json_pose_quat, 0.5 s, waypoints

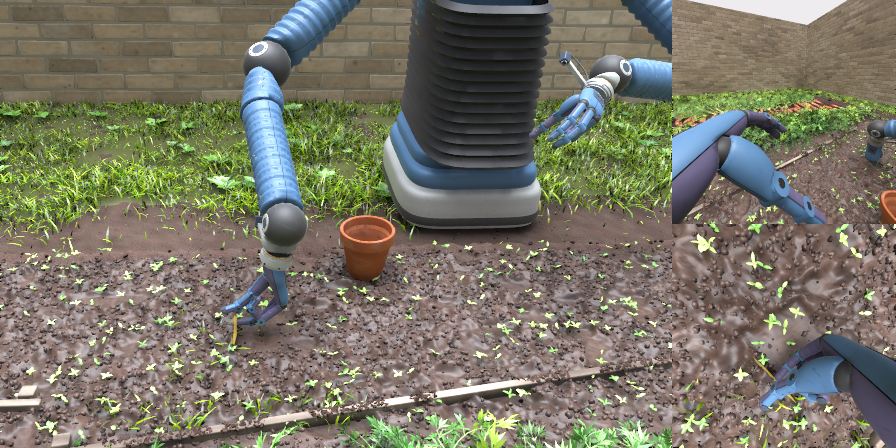R 812 -668 115, 10 -77 -63, -8 62 -78, 16, tips 16 18 144, 15 61 142, 6 36 80, -9 32 70. L 680 -17 453, 12 -75 -65, -96 7 -25, 116, tips 15 27 139, 24 -111 142, 6 -111 143, -9 -31 70. Camera 1914 -560 896, -89 8 -46, 8 100 2
{"right": {"position": [0.812, -0.668, 0.115], "rotation": [0.029, -0.059, 0.900, -0.431], "gripper": 0.016, "thumb": [0.016, 0.018, 0.144], "index": [0.015, 0.061, 0.142], "middle": [0.006, 0.036, 0.080], "ring": [-0.009, 0.032, 0.070]}, "left": {"position": [0.680, -0.017, 0.453], "rotation": [0.215, 0.580, -0.699, 0.360], "gripper": 0.116, "thumb": [0.015, 0.027, 0.139], "index": [0.024, -0.111, 0.142], "middle": [0.006, -0.111, 0.143], "ring": [-0.009, -0.031, 0.070]}}

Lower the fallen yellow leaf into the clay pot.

{"right": {"position": [0.815, -0.671, 0.111], "rotation": [0.030, -0.058, 0.875, -0.479], "gripper": 0.015, "thumb": [0.015, 0.019, 0.144], "index": [0.015, 0.064, 0.142], "middle": [0.006, 0.034, 0.080], "ring": [-0.009, 0.032, 0.071]}, "left": {"position": [0.680, -0.017, 0.452], "thumb": [0.015, 0.026, 0.139], "middle": [0.006, -0.110, 0.143], "ring": [-0.009, -0.031, 0.071]}}
